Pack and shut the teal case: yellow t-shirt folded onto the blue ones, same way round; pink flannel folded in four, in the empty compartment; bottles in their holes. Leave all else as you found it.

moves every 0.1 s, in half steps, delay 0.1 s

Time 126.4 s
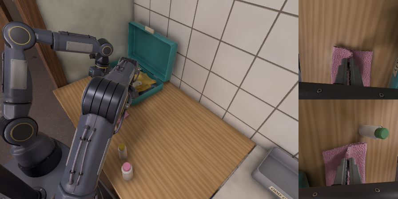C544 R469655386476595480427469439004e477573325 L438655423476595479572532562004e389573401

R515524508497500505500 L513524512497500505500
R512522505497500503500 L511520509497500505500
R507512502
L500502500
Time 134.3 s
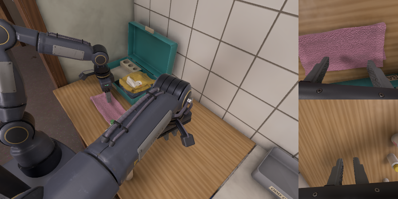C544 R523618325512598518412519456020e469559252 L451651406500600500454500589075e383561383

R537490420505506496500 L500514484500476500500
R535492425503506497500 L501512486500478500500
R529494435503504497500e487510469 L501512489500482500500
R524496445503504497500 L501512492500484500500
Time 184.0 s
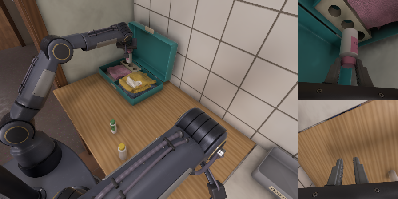C544 R533616305515597521410523462020e464562242 L471631492501576564400500502028e414582399

L480508528
L484510522
L487514516
L491514511
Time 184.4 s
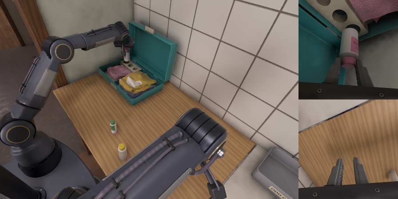C544 R532616305515597521410523462020e464562242 L467634498501576564400500502028e414585402

L491514508
L494514505
L497512503
hold
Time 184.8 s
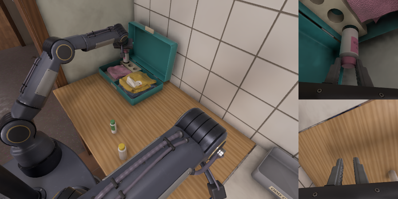C544 R532616305516597521410523462020e464562242 L466637500501576564400500502028e413586403

hold
hold
L499502498
L499506498
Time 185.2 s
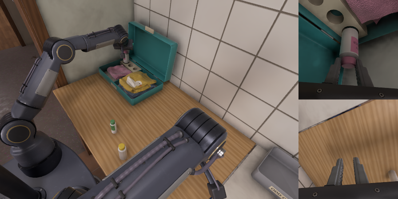C544 R532616305516597521410523462020e464562242 L466638500501576565400500502028e413586403

L499510498500500500506
L499508498
hold
hold
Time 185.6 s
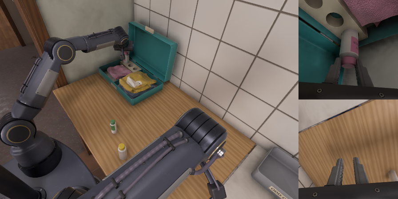C544 R532616305515597521410523462020e464562242 L466640500501576564400500502028e414586404

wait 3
L499504498
L499510498
L497514497
L496516498
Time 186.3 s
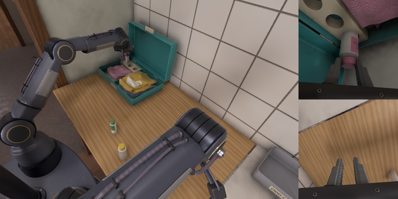C544 R533616305515597521410523462020e464562242 L466642500501576564400500502028e414586404

L499516498
L499516498
L499514498
L499510498
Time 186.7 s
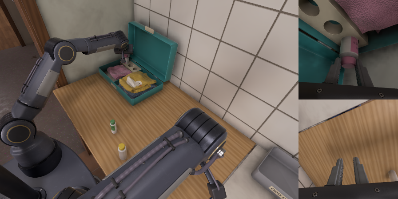C544 R532616305515597521410523462020e464562242 L466646500501576564400500502028e414587404

L499504498
L499504498500500500500
hold
hold
L497504500500500500512
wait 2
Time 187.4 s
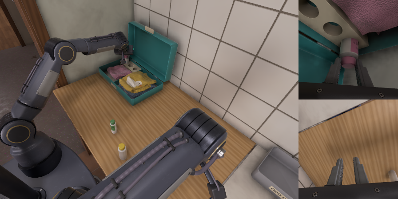C544 R532617305515597521410523462020e464562242 L466646500502576565400500502028e414587404

hold
hold
L499498498500500500500
hold
hold
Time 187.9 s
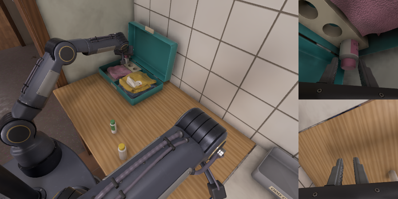C544 R533616305516597521410523462020e464562242 L466647500501576565400500502040e415587404

hold
L498482491
L497464481
L497456476
L498458473
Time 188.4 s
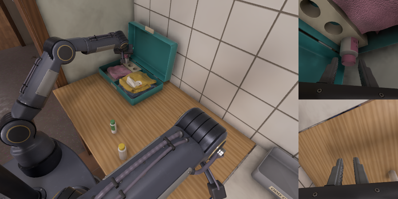C544 R532616305516597521410523462020e464562242 L466642497501576565400500502040e413583401

L498462467500502500500
L499464462500504500500e477470480
L499472456500510500500
L502474448500516500500
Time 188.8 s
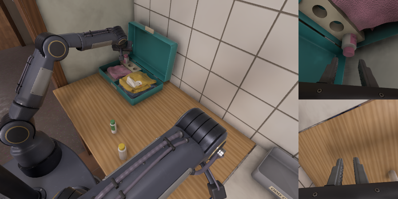C544 R533617305515597521410523462020e464562242 L466634490503576565400500505040e408576396

L503474439498518501500
L504476431498518501500
L505478427499520498500
L507478420499520498500
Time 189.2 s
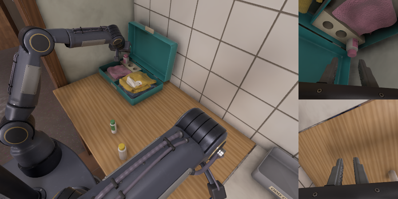C544 R532616305515597521410523462020e464562242 L467629476512576564402500518040e400567389

L506480413500522500500
L507484410498522501500
L505486411498522501500
L504490410497524500500
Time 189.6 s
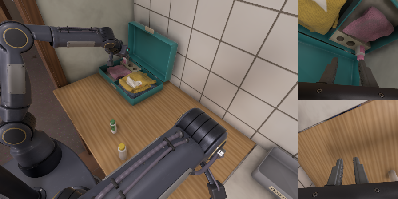C544 R532616305515597521410523462020e464562242 L469625457522576561406500534040e390561381

L503492412499526498500
L503494415500528500500
L505496414500530500500
L504498412498532501500
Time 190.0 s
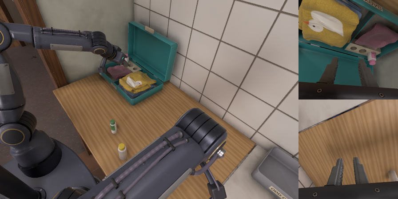C544 R533617305515597521410523462020e464562242 L470624438534576555415500553040e379558376

L503498415498530501500
L503496415500530500500
L503496412499532498500
L500496415499532498500
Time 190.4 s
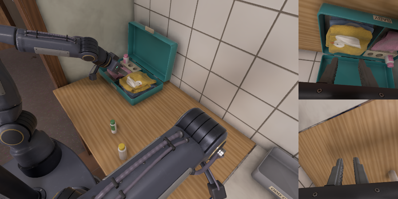C544 R533617305515597521410523462020e464562242 L471624419546576545430500572040e371557372

L500498415498532501500
L500498415498532501500
L500498415500532500500
L499498416500532500500
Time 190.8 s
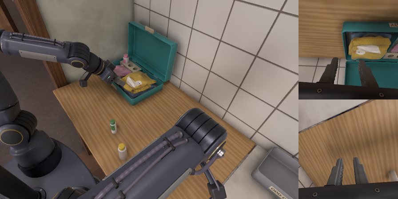C544 R533617305515597521410523462020e464562242 L472623400555577533450500586040e364557370

L499498419499530498500
L499498419499530498500
L497498420498530501500
L497498423498530501500
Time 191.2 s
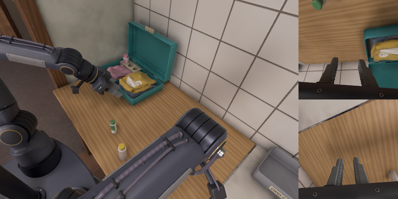C544 R532616305515597521410523462020e464562242 L472623382562576519471500596040e360557368

L497500423500528500500
L497502426500526500500
L497508429500526500500
L496514432499526498500
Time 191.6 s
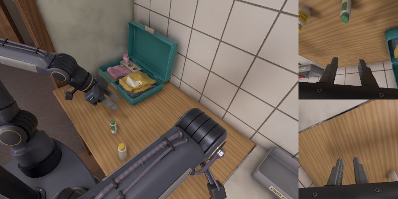C544 R532616305515597521410523462020e464562242 L471623366564577506492500600040e359558368

L495518433499524498500
L493520437498524501500
L494520441498522501500
L495520446500520500500
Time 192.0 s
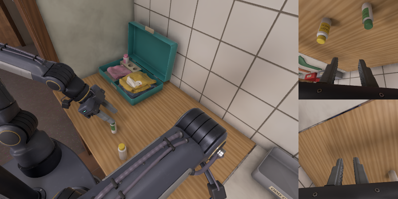C544 R532616305515597521410523462020e464562242 L470628352564577493510500599040e361557368

L494520450500518500500
L493520453500518500500
L496518459499514498500
L495516464499512498500
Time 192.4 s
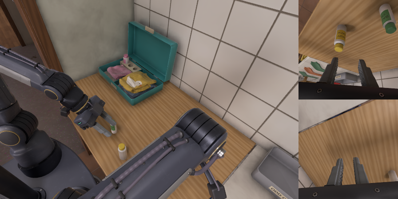C544 R532616305516597521410523462020e464562242 L470632341562577485523500597040e364557368

L496508480500508500500
hold
hold
hold
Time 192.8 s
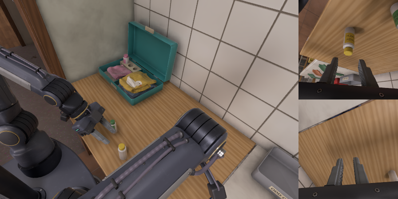C544 R532616305515597521410523462020e464562242 L469634337562577482528500596040e365557369

hold
L506508498
L516518494
L523526493
L526530493
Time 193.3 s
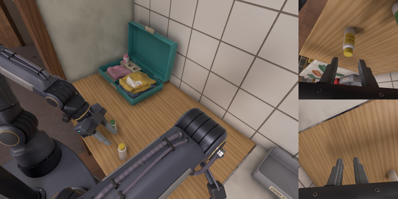C544 R532616305516597521410523462020e464562242 L472637336562577482528500596040e371556369

L526532493
L525532492
L523526493
L517520496
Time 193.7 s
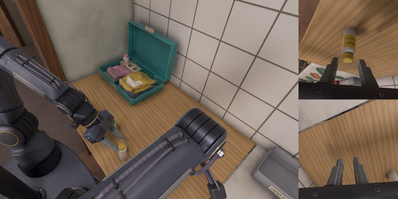C544 R533617305516597521410523462020e464562242 L478644335561577482528500596040e382556368

L507510496
hold
L497500500
hold
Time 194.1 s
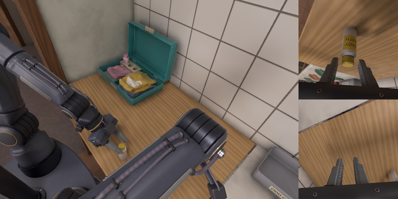C544 R533617305515597521410523462020e464562242 L480646334562577482528500596040e384556368

L499498498500500500496
L499498498
hold
hold
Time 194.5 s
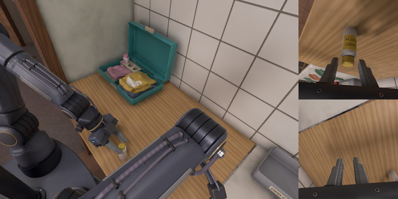C544 R533617305515597521410523462020e464562242 L480646334562577482528500596040e385556367

L497500500500500500496
hold
L498498501500500500496
hold
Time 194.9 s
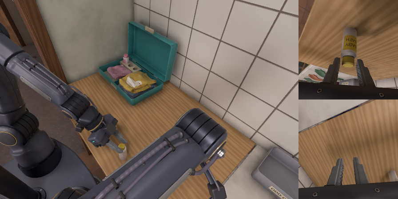C544 R533617305515597521410523462020e464562242 L480646334561577482528500596028e385556368

L497498500500500500496
hold
L497500500500500500496
hold
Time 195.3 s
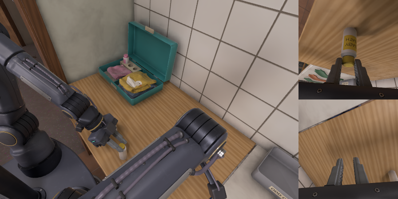C544 R533617305515597521410523462020e464562242 L480646334561577482528500596023e384556368

hold
hold
L497500500499500498496
L497496500
L498482501500500500500
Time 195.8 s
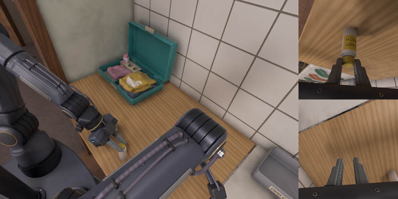C544 R533617305515597521410523462020e464562242 L480646334562576482528501596022e384556368

L500466503
L498458504
L498454504
L498456507500498500500
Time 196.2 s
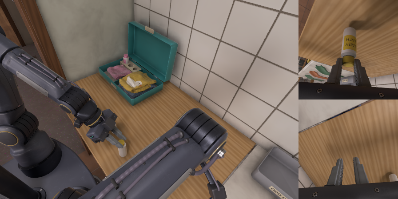C544 R533617305515597521410523462020e464562242 L480638335562577482528500596022e379556369

L498458513500494500500
L497460521500488500500
L495458528502484499500
L493456538502480499500
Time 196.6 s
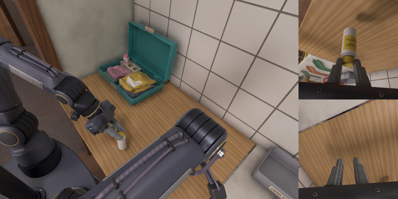C544 R533617305515597521410523462020e464562242 L480629339563577487520500598022e373556369

L491460548500478500500
L489464555499478498500
L488466563500476497500
L489476567500476500500
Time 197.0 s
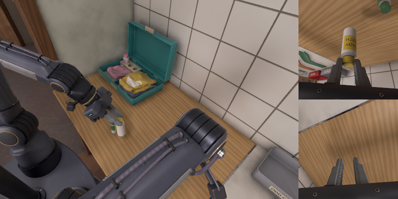C544 R533617305515597521410523462020e464562242 L478621351565576498503500600022e366556368

L489484567501474502500
L491492569500474500500
L494496569502474499500
L496500575500472500500
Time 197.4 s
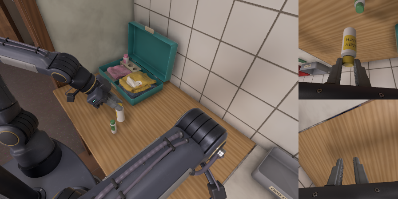C544 R532616305515597521410523462020e464562242 L476619366564576511483500599022e363557368

L495500576500472500500
L496498581500474500500
L498498584502474499500
L499500588502472499500
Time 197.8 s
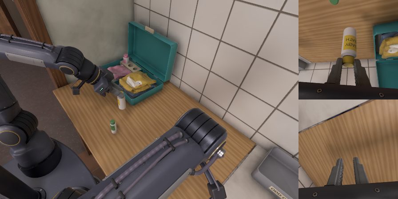C544 R532616305516597521410523462020e464562242 L476619384560576523464500593022e364557369

L499498591500470500500
L499498591500470500500
L499498591500470500500
L499498591500472500500
